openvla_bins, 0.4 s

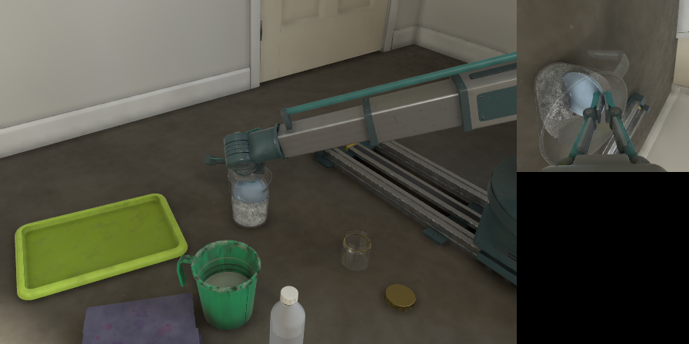R -21 12 1310, 10 26 96, 10 -96 25, 4. Base. Camera 869, 1 -83 -56

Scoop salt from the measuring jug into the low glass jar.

126 135 120 110 127 129 0 128 128 128
